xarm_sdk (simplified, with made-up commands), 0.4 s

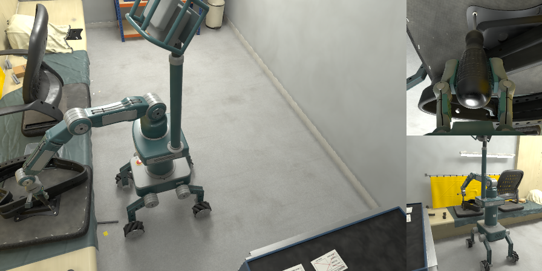R 646 159 264, -1 -1 -100, 98 -19 0, 31. Base. Camera 192 1013 1569, -28 -59 -75, -94 33 9
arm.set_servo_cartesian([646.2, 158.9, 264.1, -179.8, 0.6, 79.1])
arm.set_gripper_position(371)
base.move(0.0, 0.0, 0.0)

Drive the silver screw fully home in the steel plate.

arm.set_servo_cartesian([645.2, 157.3, 266.6, -179.9, 0.1, 125.6])
arm.set_gripper_position(0)
base.move(0.1, -0.1, 0.0)
